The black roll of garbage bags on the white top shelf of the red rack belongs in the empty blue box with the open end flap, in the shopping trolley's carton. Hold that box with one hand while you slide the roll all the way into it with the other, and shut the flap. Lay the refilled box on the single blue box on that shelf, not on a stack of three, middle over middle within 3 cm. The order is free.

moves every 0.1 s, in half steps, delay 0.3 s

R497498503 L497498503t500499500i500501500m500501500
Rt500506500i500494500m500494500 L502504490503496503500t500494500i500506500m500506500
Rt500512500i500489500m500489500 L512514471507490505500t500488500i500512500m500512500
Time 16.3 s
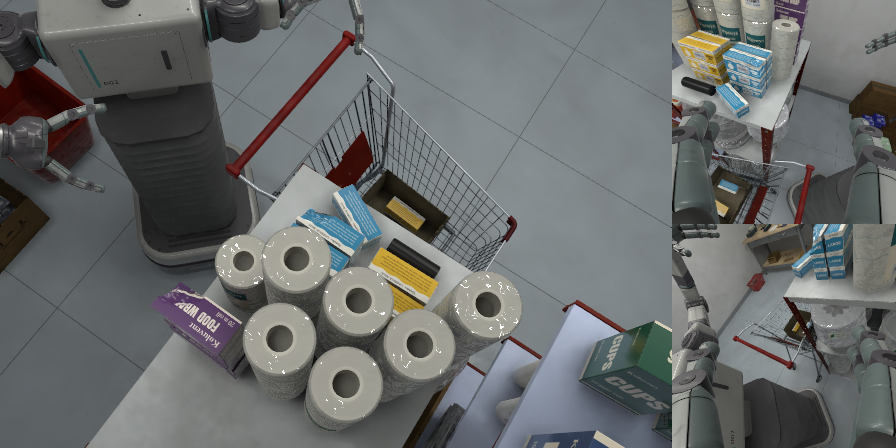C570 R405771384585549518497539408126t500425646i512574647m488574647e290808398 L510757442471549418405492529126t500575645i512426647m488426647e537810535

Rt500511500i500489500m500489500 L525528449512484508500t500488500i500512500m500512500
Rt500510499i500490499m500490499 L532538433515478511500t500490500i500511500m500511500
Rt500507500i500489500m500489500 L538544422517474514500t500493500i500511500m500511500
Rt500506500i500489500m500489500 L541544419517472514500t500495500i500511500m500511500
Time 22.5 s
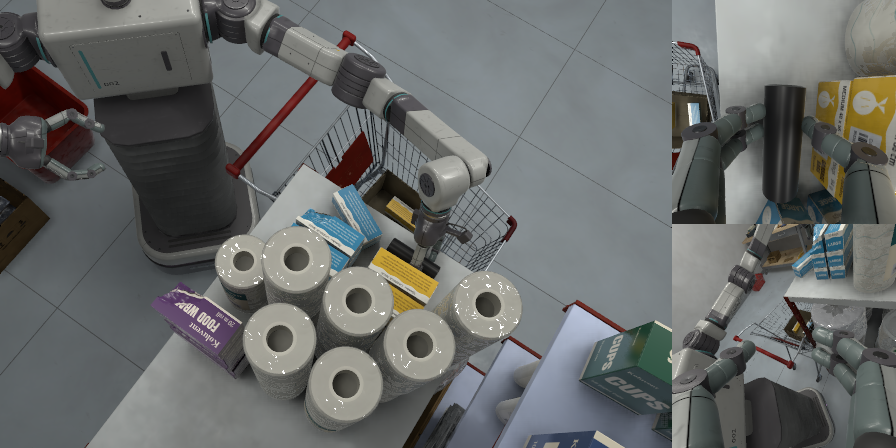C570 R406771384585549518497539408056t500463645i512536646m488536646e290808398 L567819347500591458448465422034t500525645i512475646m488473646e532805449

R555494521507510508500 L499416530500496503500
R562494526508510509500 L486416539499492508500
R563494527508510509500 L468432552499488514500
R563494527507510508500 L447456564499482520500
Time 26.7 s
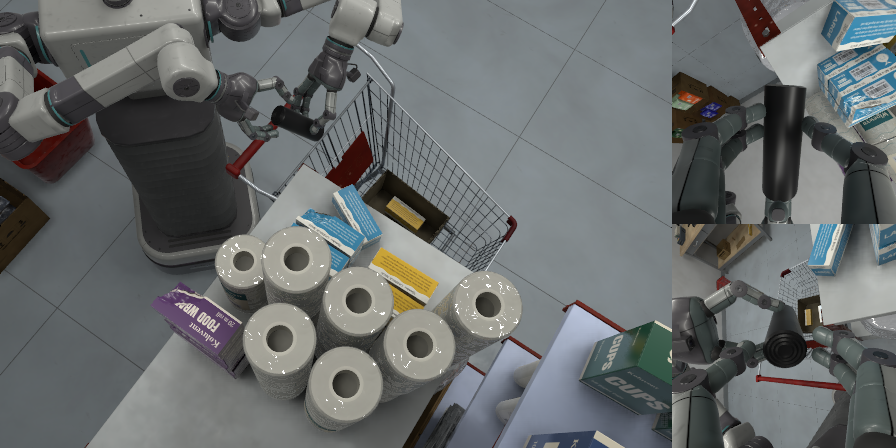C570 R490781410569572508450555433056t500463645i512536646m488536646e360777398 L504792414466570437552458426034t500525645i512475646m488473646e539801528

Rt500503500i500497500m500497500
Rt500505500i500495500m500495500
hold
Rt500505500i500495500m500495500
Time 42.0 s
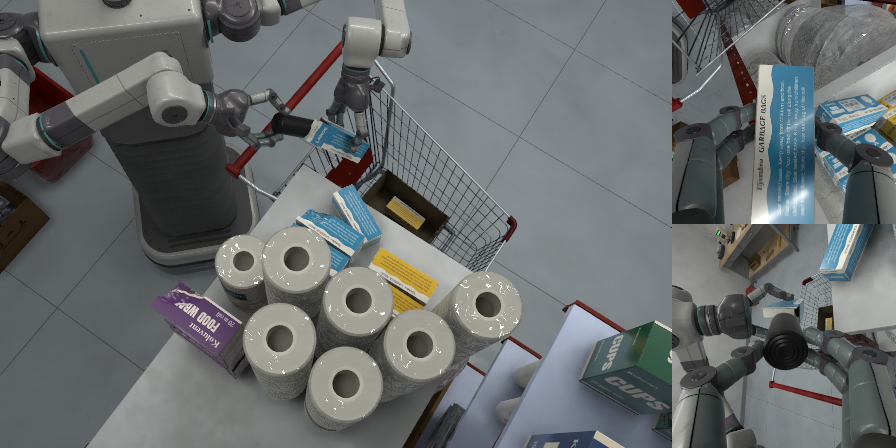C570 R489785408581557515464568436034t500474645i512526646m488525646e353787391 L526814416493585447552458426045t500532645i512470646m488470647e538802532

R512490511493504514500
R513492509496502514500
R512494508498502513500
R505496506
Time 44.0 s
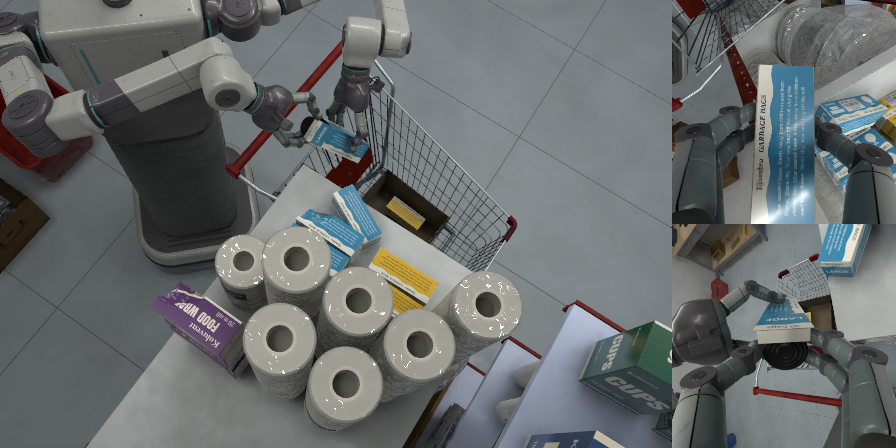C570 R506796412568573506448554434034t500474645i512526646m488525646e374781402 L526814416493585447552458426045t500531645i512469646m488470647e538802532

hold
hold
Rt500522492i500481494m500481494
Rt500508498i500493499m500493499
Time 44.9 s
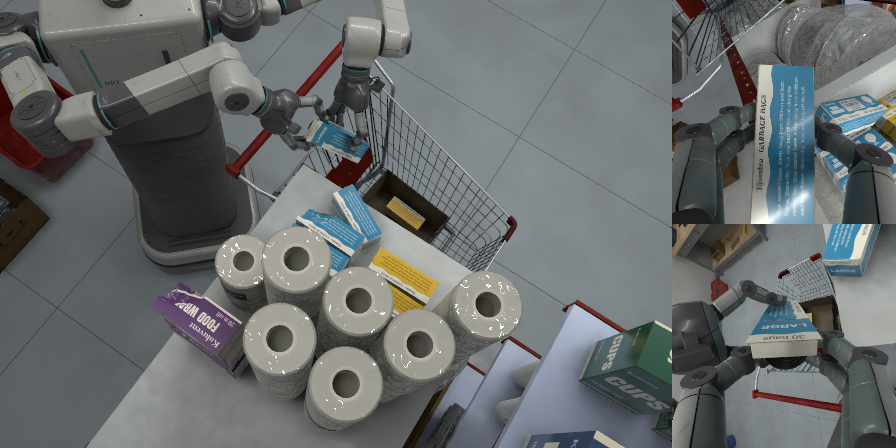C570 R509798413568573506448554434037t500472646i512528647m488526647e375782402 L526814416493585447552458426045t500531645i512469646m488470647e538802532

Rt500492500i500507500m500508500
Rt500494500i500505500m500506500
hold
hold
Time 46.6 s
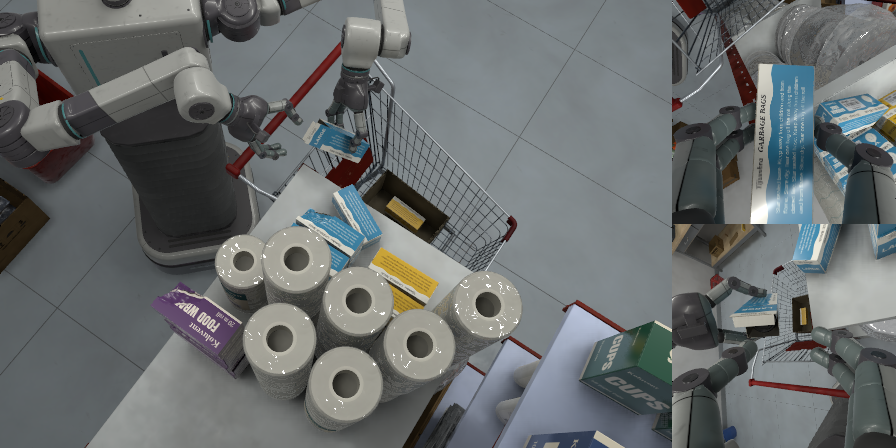C570 R493793406567574509448555434053t500464645i512535647m488534647e363782396 L526814416493585447552458426045t500531645i512469646m488470647e538802532

R510484462503494492500
R519480457
R527480461
R533492474502500499500e542496521
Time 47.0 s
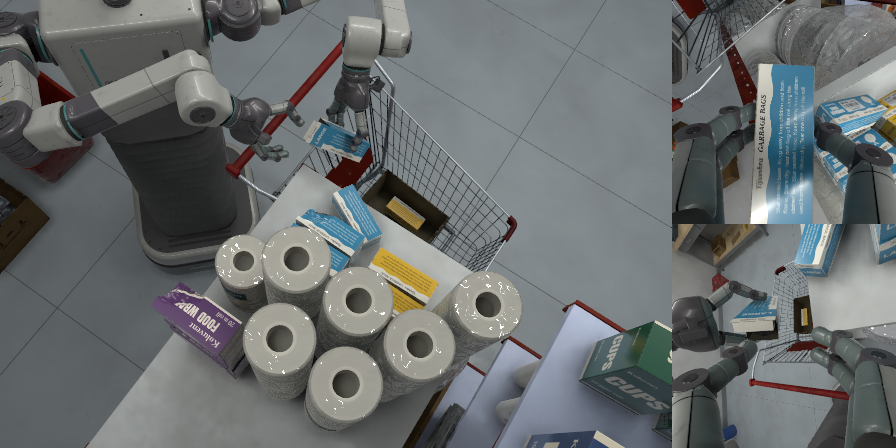C570 R495792402569572511451557434053t500464645i512535647m488534647e364783396 L526814416493585447552457426045t500531645i512469646m488470647e538802532

R535510488
R528524505499500498500
R516530518
R492528531
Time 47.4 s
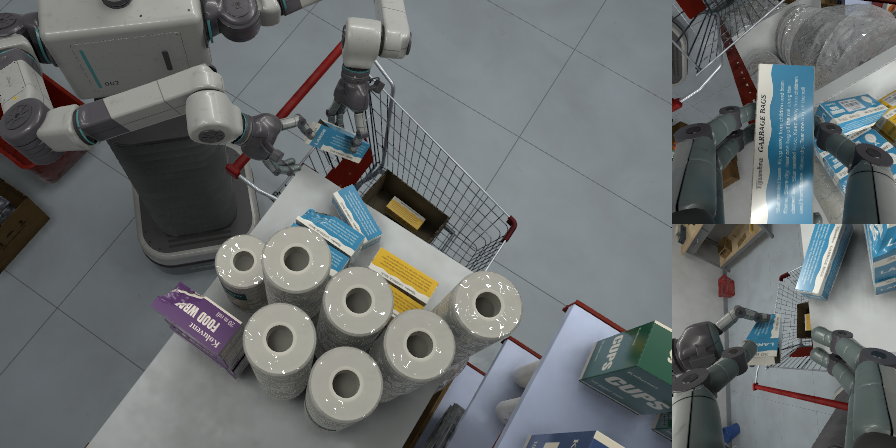C570 R503791396569571513452558434053t500464645i512535647m488534647e372784400 L526814416493585447552458426045t500531645i512469646m488470647e538802532

R473522536
R473520536
R485520532
R497520527
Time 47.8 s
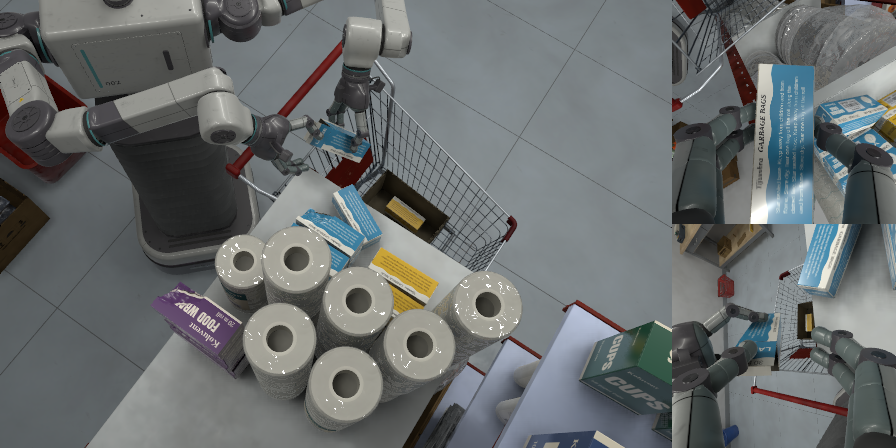C570 R503798401569571512452558434053t500464645i512535647m488534647e370786398 L526814416493585447552458426045t500531645i512469646m488470647e538802532

R501522523
R503518516e504500502
R502512511
R500504506
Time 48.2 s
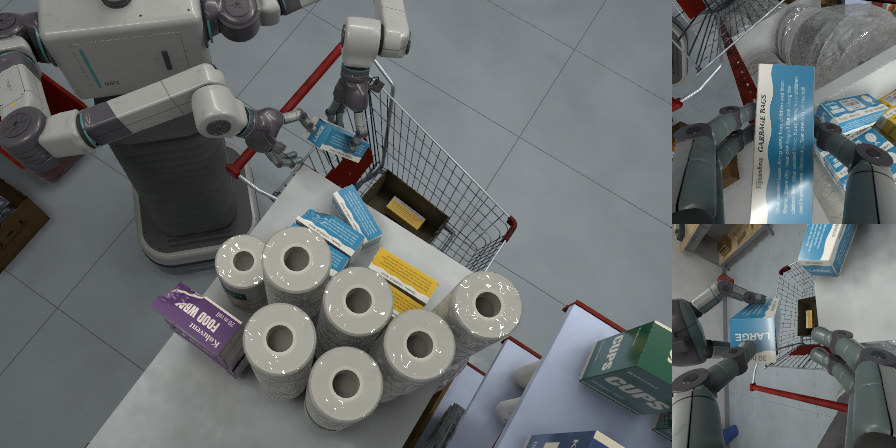C570 R502803407569571512452558434053t500464645i512535647m488534647e368788396 L526814416493585447552458426045t500531645i512469646m488470647e538802532

R494500502
R482486497
R469474495
R458466491
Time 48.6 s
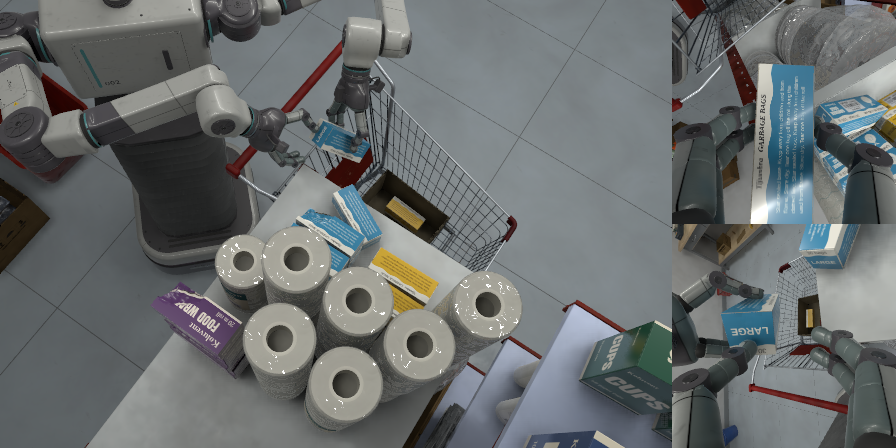C570 R503805408569571512452558434053t500464645i512535647m488534647e368787396 L526814416493585447552458426045t500531645i512469646m488470647e538802532

R452464491
R460468490
R472476495
R484486500
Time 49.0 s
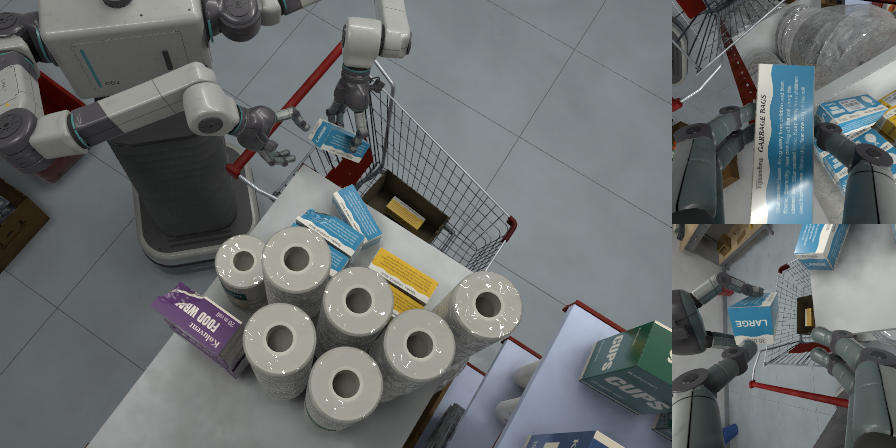C570 R495799405570571512452558434053t500464645i512535647m488534647e361786394 L526814416493585447552458426045t500531645i512469646m488470647e538802532

hold
hold
hold
R477492504 L498488494502506496500
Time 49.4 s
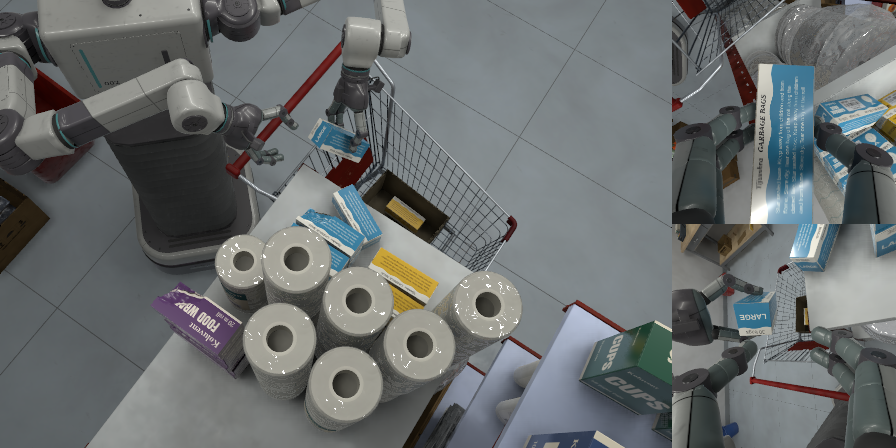C570 R491796404569571512452558434053t500464645i512535647m488534647e359785393 L526814416493585447552458426045t500531645i512469646m488470647e538802532

R453484507 L500480487502514490500
R431476506e447492491 L500476479503520485500
R416472510e434490491 L503472473503524482500
R410470512e432494492 L505468472503526479500
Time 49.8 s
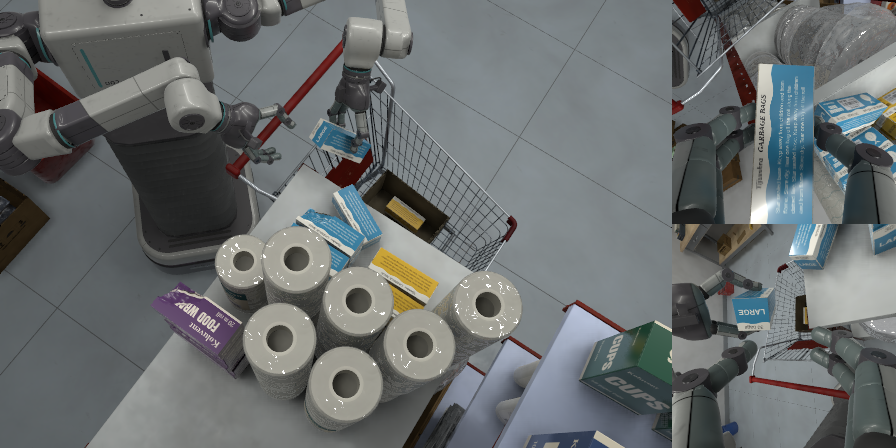C570 R487795405569571512452558434053t500464645i512535647m488534647e355785392 L526813414493585448547457423045t500531645i512469646m488470647e539803528

R411470513e432496495 L506470471504528478500
R421474513 L505472472504528478500
R433476511 L505474472503528479500
R450484509 L505476472503528479500
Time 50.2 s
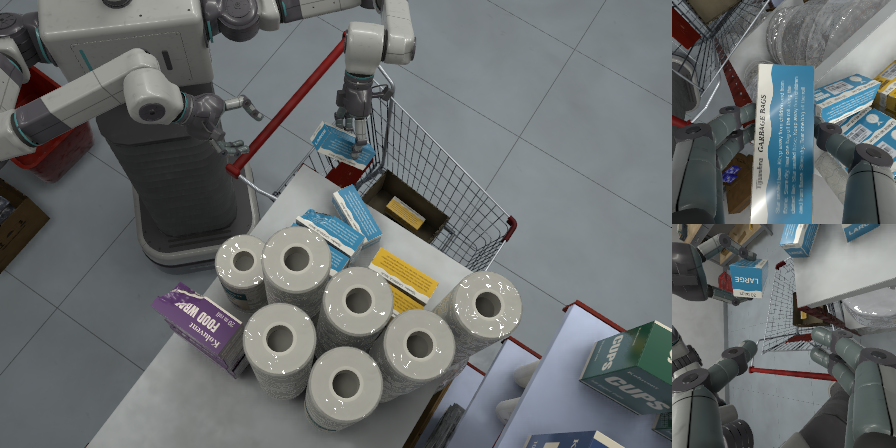C570 R469789406570571512452558434053t500464645i512535647m488534647e339784390 L528807408497588452523454414045t500531645i512469646m488470647e544806514

R464486507 L504480470504528478500
R480492504 L504480470503528476500
L504482470503528476500
L502484472503526479500
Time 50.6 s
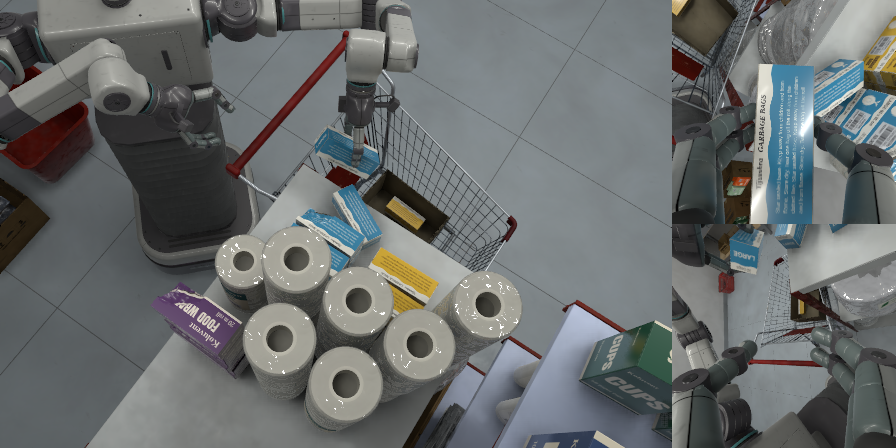C570 R458786408570571512452558434053t500464645i512535647m488534647e329784390 L530803401500589455497455411045t500531645i512469646m488470647e546810498

L501484470503528479500
L501486470504528478500
L501488470503528476500
L501488470502528477500
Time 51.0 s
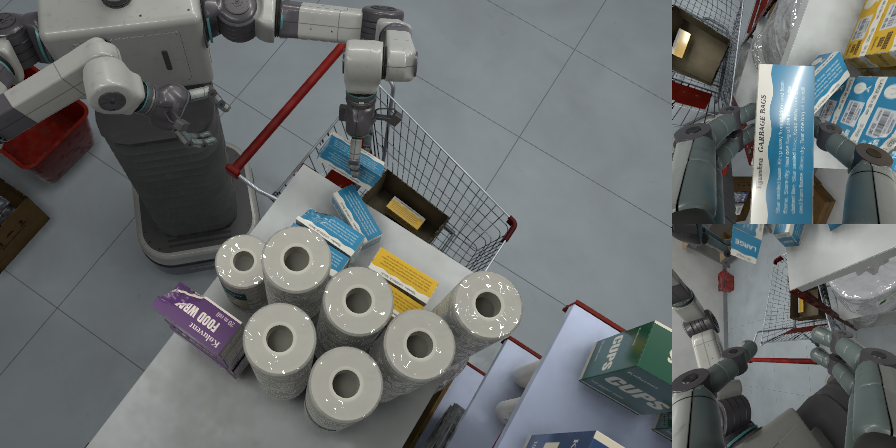C570 R457786408569571512452558434053t500464645i512535647m488534647e329784390 L531800394506590457471460413045t500531645i512469646m488470647e546810486

L499490472503528479500
L499492472503528479500
L501494470503528479500
L501496470504528478500
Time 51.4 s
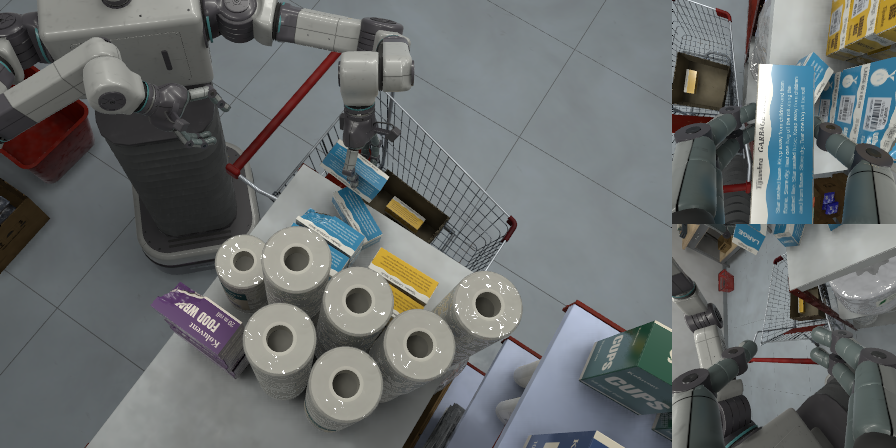C570 R457786408569571512452558434053t500464645i512535647m488534647e329784390 L533799387511590458446470421045t500531645i512469646m488470647e544810477

L499496472504528478500
L498496470503528479500
L498498470503526479500
L499498474501524480500
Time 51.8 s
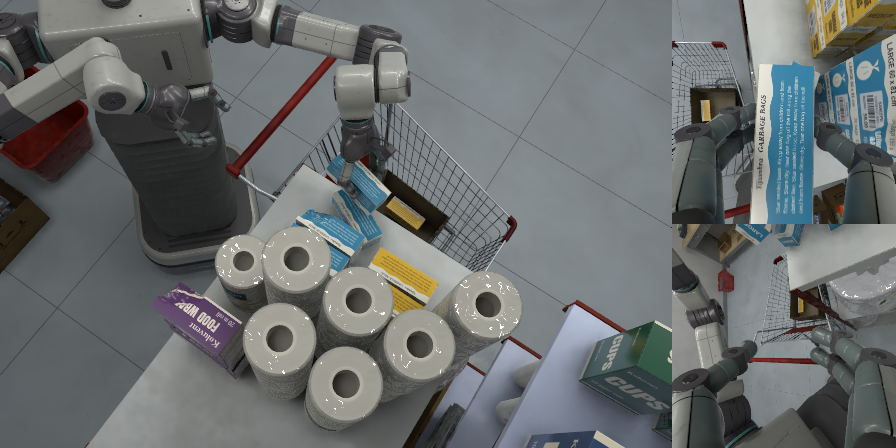C570 R457786408569571512452558434053t500464645i512535647m488534647e329784390 L534798380517589458427483434045t500531645i512469646m488470647e543809471

L499498477501522483500
L497498484502516487500
L496498490501512492500
L497498497499506496500
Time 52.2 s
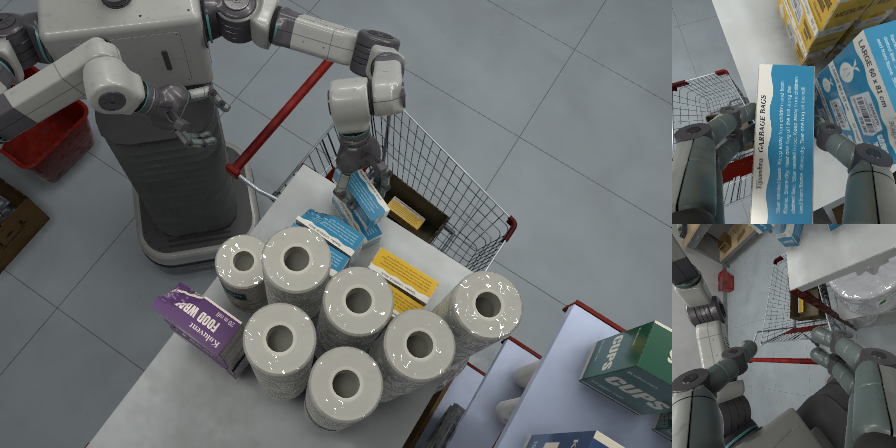C570 R457786408569571512452558434053t500464645i512535647m488534647e329784390 L534799373521587456414495449045t500531645i512469646m488470647e541808468

hold
hold
hold
L493508498502498499500t500489497m500508498
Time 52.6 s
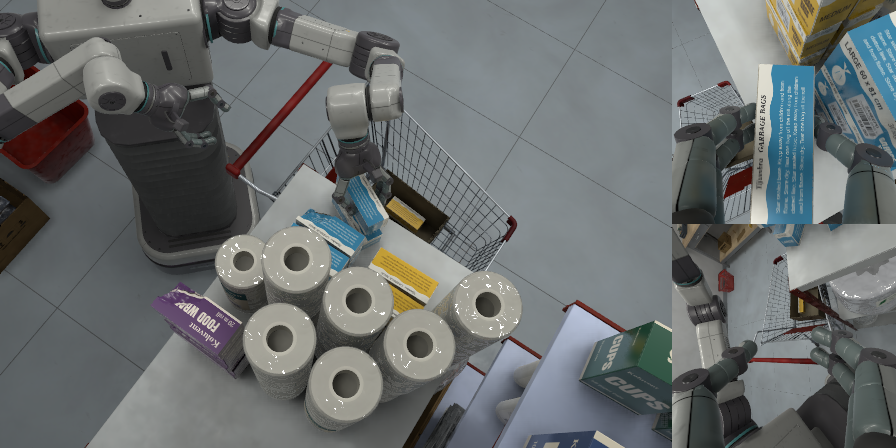C570 R457786408569571512452558434053t500464645i512535647m488534647e329784390 L534799371522587455411499454045t500531645i512469646m488470647e541808467

L490522495502496499500
L492526497
L496520501502498499500
L495516504
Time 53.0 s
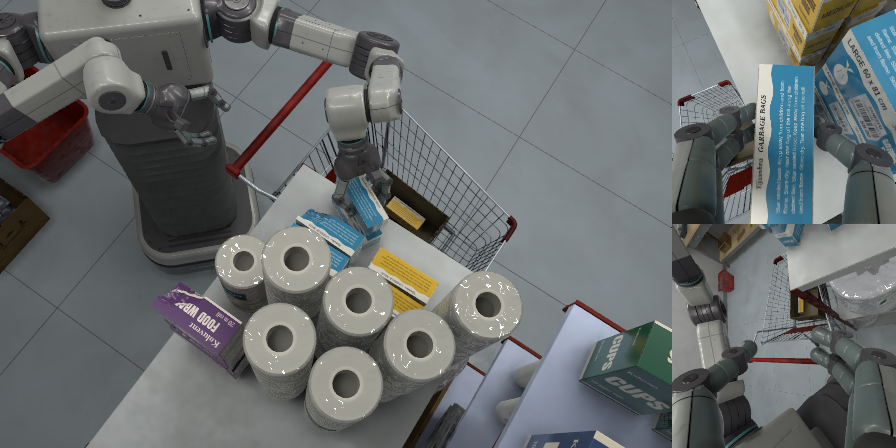C570 R457786408569571512452558434053t500464645i512535647m488534647e329784390 L534802371523587456412500453045t500531645i512469647m488470647e541809467

L495512504
hold
hold
L496496501
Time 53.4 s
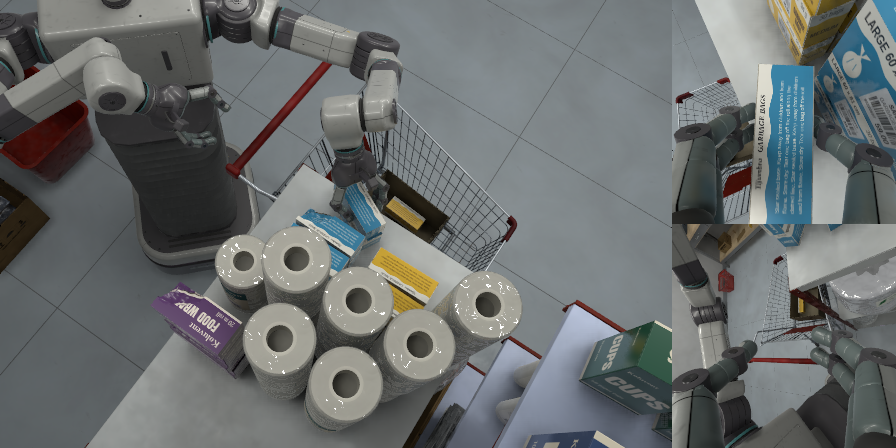C570 R457786408569571512452558434053t500464645i512535647m488534647e329784390 L534807371524587457412501452045t500531645i512469647m488469647e542810468

hold
Lt500492498i500506499m500506499
Lt500497500i500502500m500502500
Lt500501500i500499500m500499500
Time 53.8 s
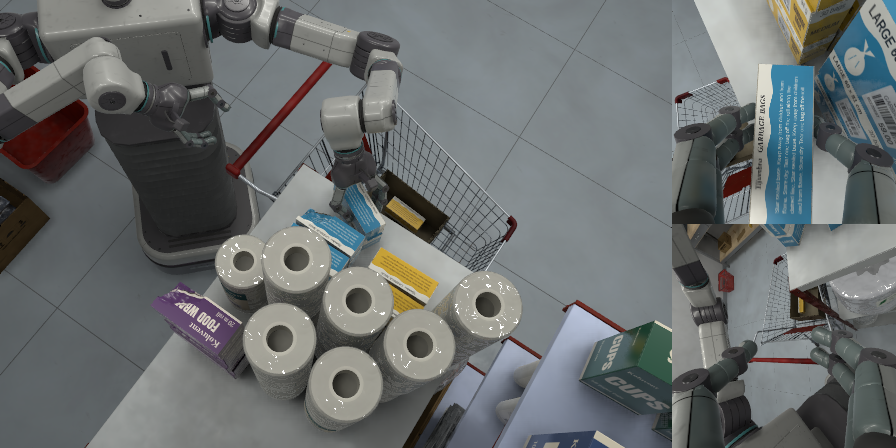C570 R457786408569571512452558434053t500464645i512535647m488534647e329784390 L534807371524587457412501452047t500532646i512468647m488469647e542810469

Lt500501500i500499500m500499500
Lt500502500i500498500m500498500
Lt500502500i500498500m500498500
Lt500506500i500494500m500495500
Lt500507500i500493500m500493500
Lt500506500
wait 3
